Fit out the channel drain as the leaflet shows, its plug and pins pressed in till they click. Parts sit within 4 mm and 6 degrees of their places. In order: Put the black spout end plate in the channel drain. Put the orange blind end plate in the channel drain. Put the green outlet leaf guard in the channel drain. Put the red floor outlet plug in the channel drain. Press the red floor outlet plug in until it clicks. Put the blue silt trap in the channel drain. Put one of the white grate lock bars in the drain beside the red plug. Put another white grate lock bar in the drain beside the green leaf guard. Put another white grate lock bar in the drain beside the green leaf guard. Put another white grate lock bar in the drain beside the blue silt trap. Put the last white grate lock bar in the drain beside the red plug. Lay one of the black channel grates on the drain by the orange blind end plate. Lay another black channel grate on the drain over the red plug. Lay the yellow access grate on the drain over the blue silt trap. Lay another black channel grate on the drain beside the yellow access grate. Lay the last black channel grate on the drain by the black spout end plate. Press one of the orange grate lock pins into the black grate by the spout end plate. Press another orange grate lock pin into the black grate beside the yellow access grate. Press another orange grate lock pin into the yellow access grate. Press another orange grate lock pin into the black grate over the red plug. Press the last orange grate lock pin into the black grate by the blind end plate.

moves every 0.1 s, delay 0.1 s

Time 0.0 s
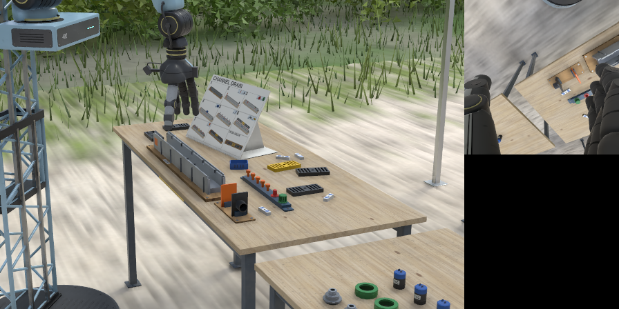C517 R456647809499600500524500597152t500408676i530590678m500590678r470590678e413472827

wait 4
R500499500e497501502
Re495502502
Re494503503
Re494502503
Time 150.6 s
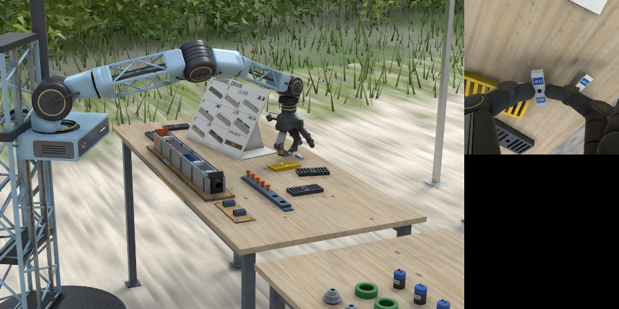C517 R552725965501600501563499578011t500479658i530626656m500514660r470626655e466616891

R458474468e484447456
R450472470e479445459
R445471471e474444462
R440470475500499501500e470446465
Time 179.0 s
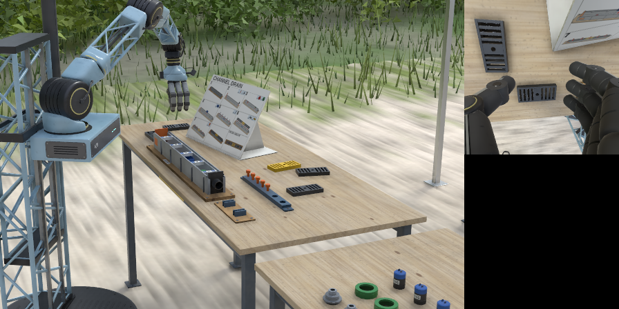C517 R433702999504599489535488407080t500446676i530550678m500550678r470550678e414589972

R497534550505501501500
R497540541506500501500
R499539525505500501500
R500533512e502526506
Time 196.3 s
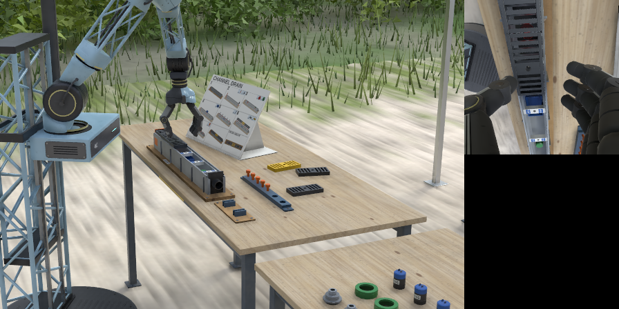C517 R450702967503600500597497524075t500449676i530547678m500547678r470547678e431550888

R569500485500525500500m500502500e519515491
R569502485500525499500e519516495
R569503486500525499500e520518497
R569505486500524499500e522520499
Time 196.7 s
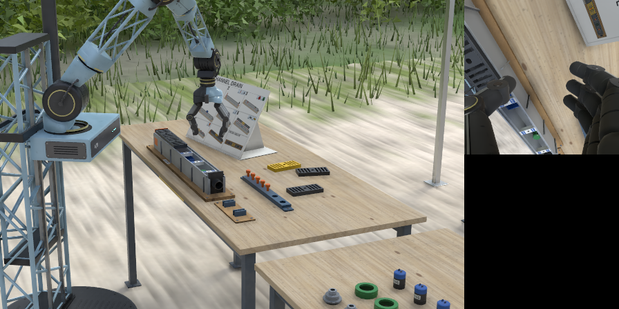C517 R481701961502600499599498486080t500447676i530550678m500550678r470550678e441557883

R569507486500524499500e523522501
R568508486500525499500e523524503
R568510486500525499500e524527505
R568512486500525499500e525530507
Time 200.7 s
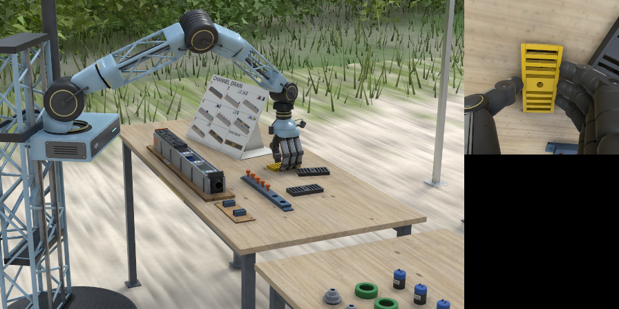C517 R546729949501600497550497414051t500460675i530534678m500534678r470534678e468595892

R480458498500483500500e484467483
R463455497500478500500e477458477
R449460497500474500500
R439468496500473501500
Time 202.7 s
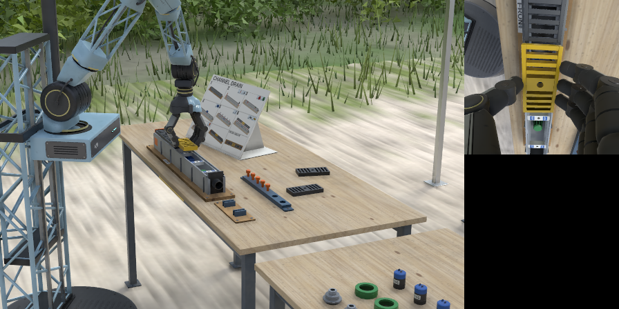C517 R453705941500600500592500538051t500460675i530534678m500534678r470534678e428547870

hold
R500501500
R500503500500499500500
R501505499
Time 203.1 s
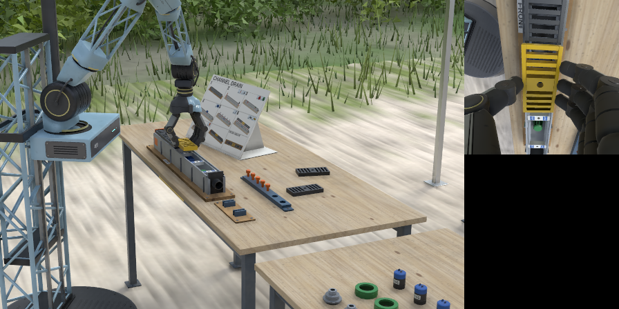C517 R453705941500600500592500539051t500460675i530534678m500534678r470534678e429548870

R501505499499499501500
R500505499
R500506500
R500506500
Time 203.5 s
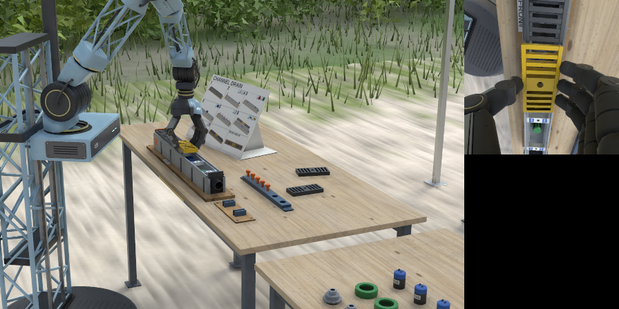C517 R453707941499600499592501540051t500460675i530534678m500534678r470534678e431549870

R500505500
R500504500
R500503500
R500502501
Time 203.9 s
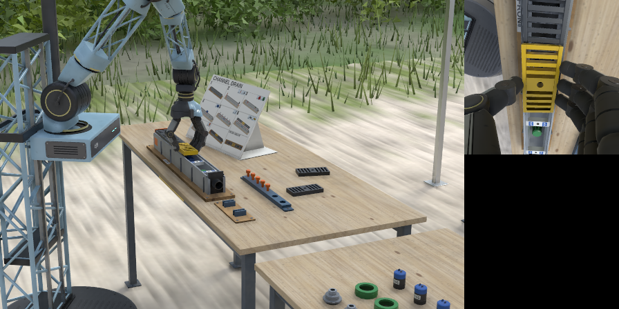C517 R453710941499600500592501540051t500460675i530534678m500534678r470534678e433550871

R501501501
R502500501501500499500
R501500501501500498500
R499501500501500497500
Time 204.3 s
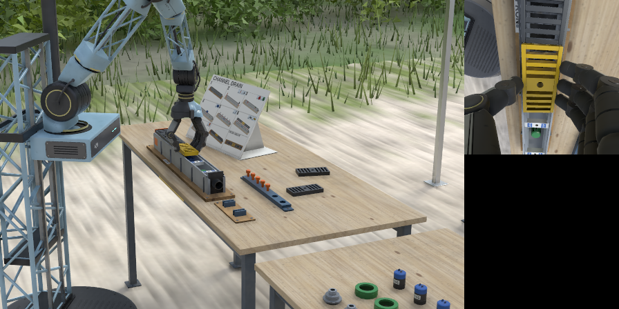C517 R453710942500600500592500539051t500460675i530534678m500534678r470534678e432550872

R498501500501500496500
R498501500501500497500
hold
hold
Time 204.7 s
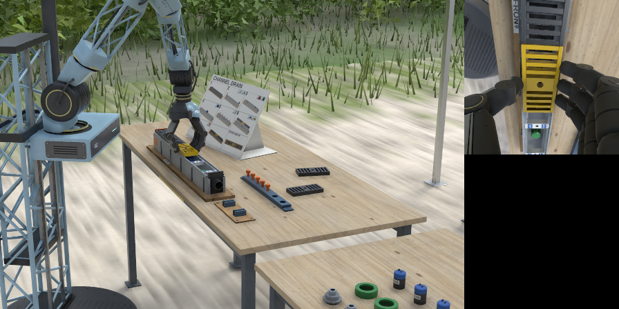C517 R453711942504600501592496539051t500460675i530534678m500534678r470534678e430548875

hold
Ri500492498r500492498
Rt500511498i500494498m500494499r500494498
Rt500504500i500498500m500498500r500498500
Rt500499500i500501500m500501500r500501500
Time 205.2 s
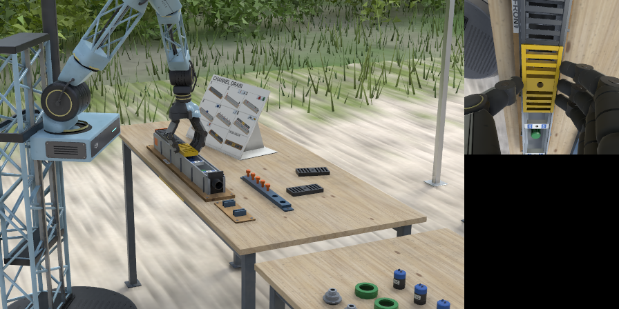C517 R453711942504600501592496539052t500459676i530535678m500535678r470534678e430548874

hold
Rt500499500i500501500m500501500r500501500
Ri500501500m500501500r500501500
R500497499t500497500i500503500m500503500r500503500
R501488499500499500500t500493500i500508500m500508500r500508500
R506478499500497500500t500490500i500511500m500511500r500512500e489494483
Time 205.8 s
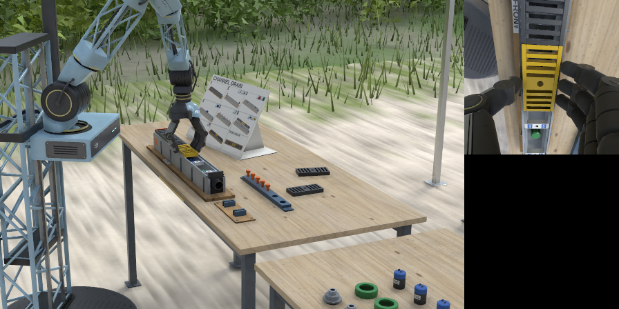C517 R453710942504600501592496539057t500457676i530537678m500537678r470537679e429547873

R524474497500491500500t500489500i500512500m500512500r500513500e497501474
R544478495500486500500t500493500e511511468
R560486494500482501500t500497500e525523467
R566493494500480501500t500501500e533531470
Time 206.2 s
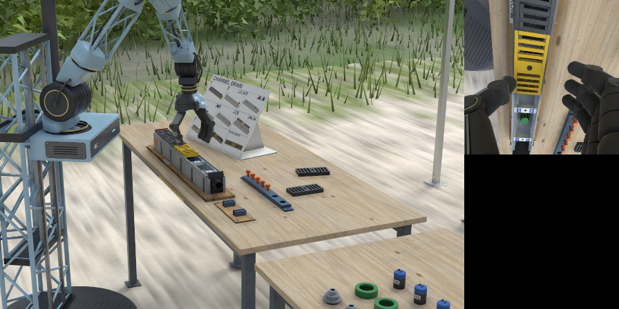C517 R465700940504600502585496552079t500447676i530549678m500549678r470550679e432551862

R569498494500479500500t500501500e536536474
R570501493500480499500e535537478
R570503493500480499500e534539482
R570504493500480499500e533540487
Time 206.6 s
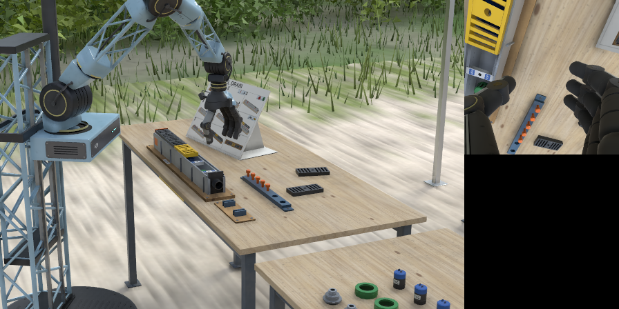C517 R492700938502600503567497574079t500447676i530550678m500550678r470551679e446566852

R569505493500480499500e532541491
R569506493500480499500e531542495
R569507494499479499500e530543500
R569508494499479498500e530544505
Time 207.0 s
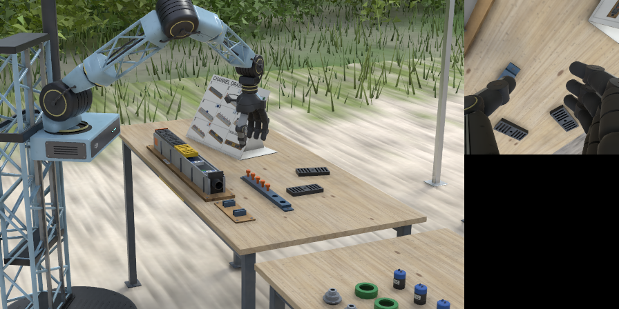C517 R520702935500600504544497590079t500447676i530550678m500550678r470551679e459584849

R569510495500480498500e529546509
R569512494500480498500e527546514
R568516494500480499500e527549521
R566520495499480498500e525551525
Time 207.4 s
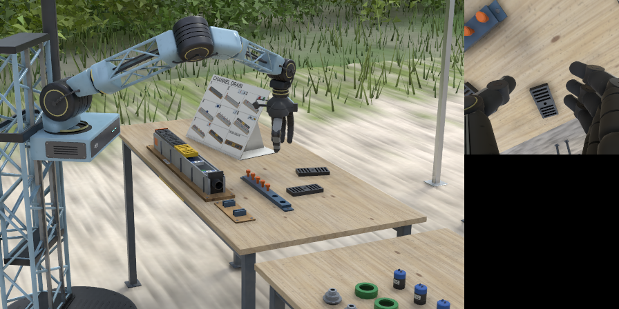C517 R547706933499600504517497599079t500447676i530550678m500550678r470551679e470603854

R560528495499480498500e523553528
R550535497499482498500e519551529
R532536498499486498500
R515531500500491498500
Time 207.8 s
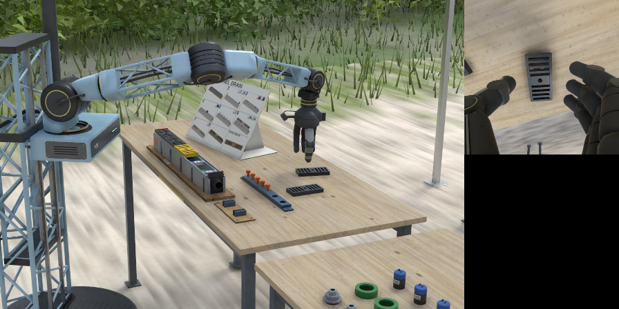C517 R568715931498600503493497600079t500447676i530550678m500550678r470551679e477620863

R504518501
hold
hold
hold
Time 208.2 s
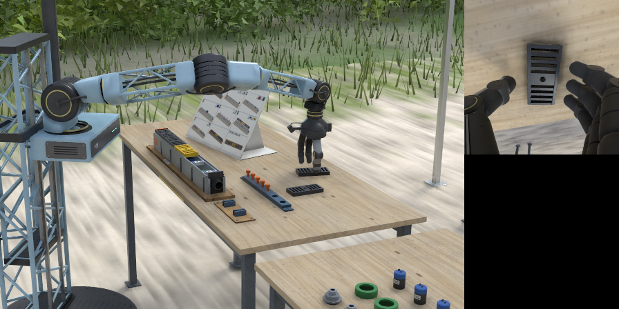C517 R572724931499600503485497599079t500447676i530550678m500550678r470551679e479627866

hold
R501505501t500504500i500497500m500497500r500497500
R501510502499500500500t500505500i500495500m500495500r500495500
R501513503t500505500
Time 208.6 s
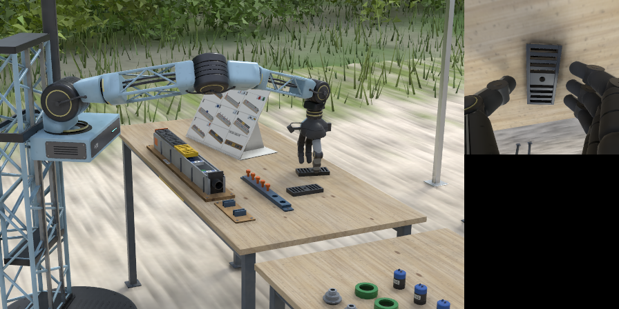C517 R572724931499600503485497599079t500447676i530550678m500550678r470550679e479627866

R501511502t500505500i500495500m500495500r500495500
R501507500500500499500t500505500i500495500m500495500r500495500
R500505500t500505500i500495500m500495500r500495500
Rt500505500i500495500m500495500r500495500
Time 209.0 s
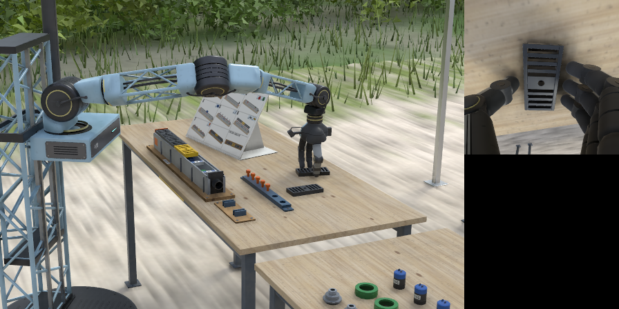C517 R572729932500600502485498599066t500454676i530543678m500543678r470544679e480629868

Rt500505500i500495500m500495500r500494500
R500500500t500505500i500495500m500495500r500494500
Rt500505500i500494500m500495500r500494500
Rt500505500i500494500m500495500r500494500
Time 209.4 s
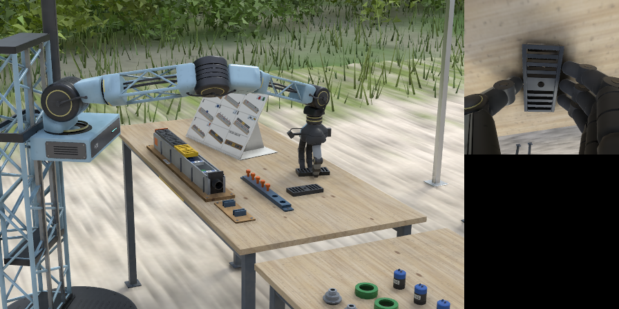C517 R572730932500600502485498599055t500459676i530538678m500538678r470537679e480629868

Rt500501500i500494500m500494500r500494500
Rt500504499i500498499m500499499r500498499
Rt500510498i500497499m500497499r500496499
Rt500516496i500494498m500495498r500494498
Rt500517496i500493498m500493498r500493498
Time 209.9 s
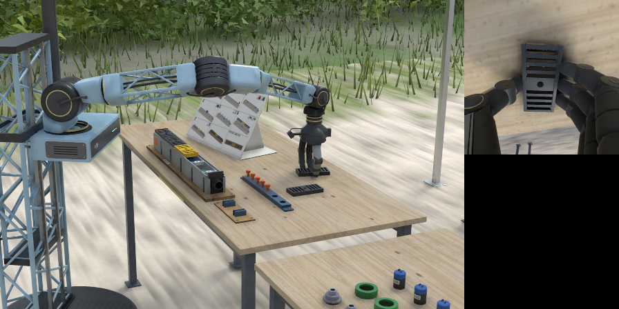C517 R572730932500600502485498599052t500460676i530535678m500535678r470535679e480629868

Ri500492498m500492498r500492498
Rr500491498
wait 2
R498486499500503500500
R493471499500507500500e496480492
R479457496500513500500e490462480
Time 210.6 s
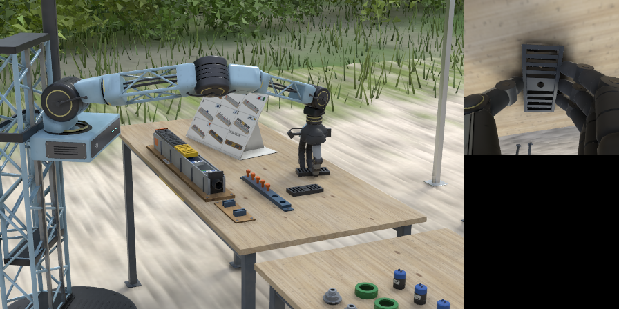C517 R572727932500600502488498599051t500461675i530535678m500535678r470535678e479625866

R463456493500518500500e483449470
R449461491500521500500e477442465
R441468490500521501500e473443467
R436476489500522502500e471447470
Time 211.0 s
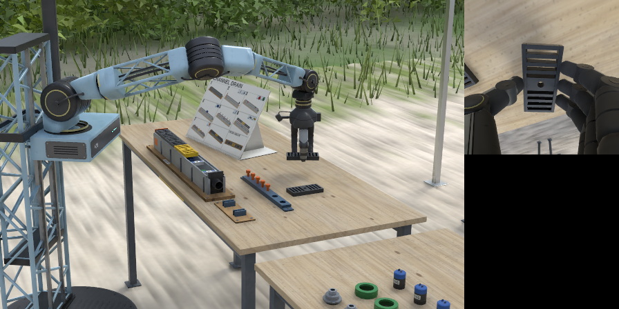C517 R559712930502600502509498600051t500461675i530535678m500535678r470535678e473609857

R433480488499522502500e468448474
R431484488499522502500e466450478
R430486488500522502500e464450483
R430488488500522502500e463452487
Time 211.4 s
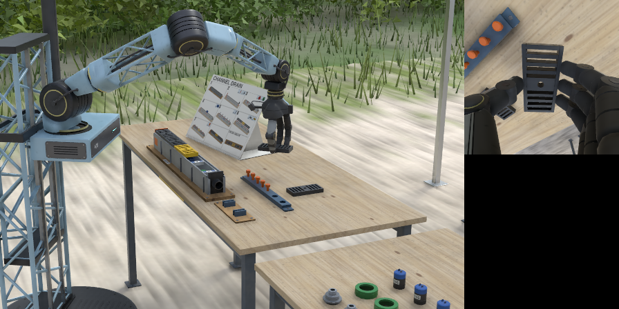C517 R530703925502600500541499591051t500461675i530535678m500535678r470535678e457582845

R430489488500522502500e461453492
R430492488500522502500e460456496
R430493488500523502500e459458499
R429495488500523502500e458459503
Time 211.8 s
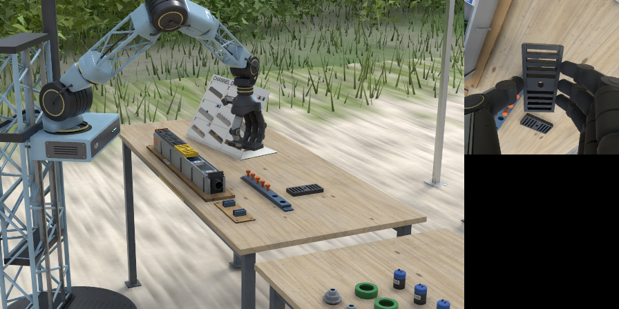C517 R506699920502600500564499577051t500461675i530535678m500535678r470535678e444568843

R429497488500522502500e458461507
R432502488500521502500e460466510
R437507489500520502500e466472513
R454515492500516502500e483485512
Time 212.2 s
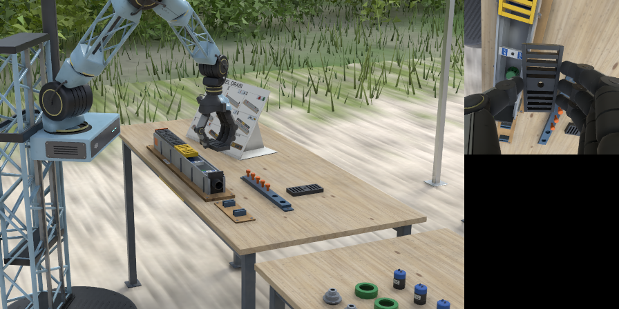C517 R475699915501600499586500551051t500461675i530535678m500535678r470535678e424549847

R474520496500511502500e501497510
R490517499e508504505
Re505503501
R499500500500500500500
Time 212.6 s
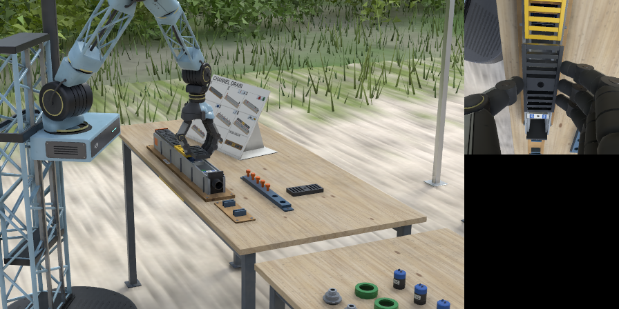C517 R465705913499600500592501539051t500461675i530535678m500535678r470535678e424548850

hold
hold
R500501500
R500502500499500501500
